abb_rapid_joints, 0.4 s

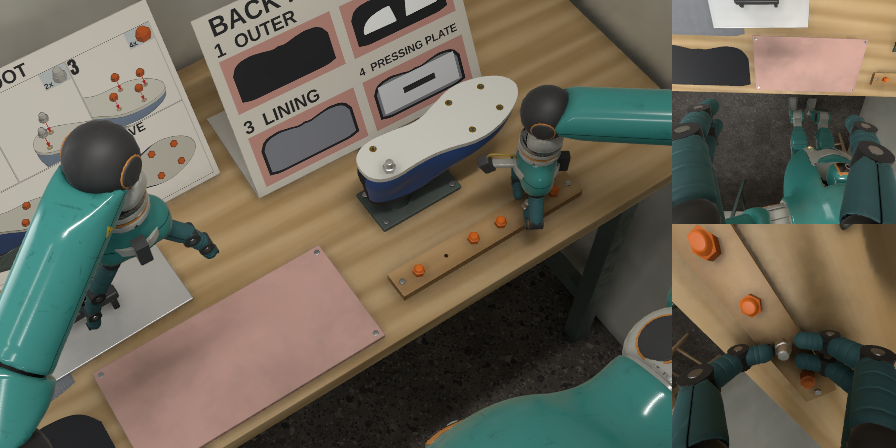R joints 87 90 -70 112 92 -77 72, 461 -345 18, 0 0 -100, 88 -48 0, 19, tips 0 -19 130, 12 17 131, -12 18 131. L joints 137 74 -69 93 -61 116 -32, 455 224 357, 0 0 -100, 0 -100 0, 126, tips 0 75 145, 12 -74 147, -12 -74 147. Torso joints 393. Base. Camera -151 303 1386, 46 -24 -85, -52 -86 -4
T_ROB_R: MoveAbsJ [87.1,90.4,-69.5,112.2,92.0,-76.6,72.1], vmax, fine, tool0;
T_ROB_R: g_MoveTo 19.4;
T_ROB_R: Set_thumb [0.0,-18.9,129.8];
T_ROB_R: Set_index [11.5,17.5,130.7];
T_ROB_R: Set_middle [-11.5,17.8,130.9];
T_ROB_L: MoveAbsJ [137.4,74.2,-69.3,92.9,-61.2,115.5,-32.4], vmax, fine, tool0;
T_ROB_L: g_MoveTo 126.1;
T_ROB_L: Set_thumb [0.0,75.1,145.4];
T_ROB_L: Set_index [11.5,-74.1,146.5];
T_ROB_L: Set_middle [-11.5,-74.1,146.5];
Set_torso [392.6];
Set_base [0.0,0.0,0.0];

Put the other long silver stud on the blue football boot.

T_ROB_R: g_MoveTo 5.3;
T_ROB_R: Set_thumb [0.0,-12.5,129.8];
T_ROB_R: Set_index [11.5,8.9,130.7];
T_ROB_R: Set_middle [-11.5,9.3,130.9];
